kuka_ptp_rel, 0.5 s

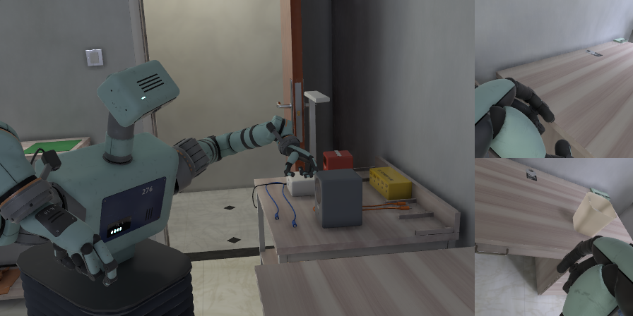R joints 100 107 -52 106 141 -90 55, 507 -335 273, -14 24 -96, 98 14 -10, 37, tips 13 5 95, 12 73 96, 5 37 62. L joints -39 59 72 130 135 -64 54, 364 403 179, 23 -75 -62, -95 -32 3, 14, tips 14 -21 90, 14 -58 91, 5 -37 62. Torso joints 93. Base. Camera 1031 -630 574, -63 73 -26, 77 64 -6

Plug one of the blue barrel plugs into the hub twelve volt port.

R: PTP_REL {A1 0.00, A2 0.20, A3 0.02, A4 0.11, A5 0.10, A6 0.06, A7 -0.08}
R: GRIP(37.6)
L: PTP_REL {A1 1.96, A2 -6.39, A3 -9.88, A4 1.14, A5 -7.50, A6 3.90, A7 -5.89}
L: GRIP(10.6)
L: SET_thumb({thumb_x 0.0, thumb_y -3.2, thumb_z -0.5})
L: SET_index({index_x 0.0, index_y 2.6, index_z -0.5})
SET_base({forward 0.0, left 0.1, turn_left 0.05})
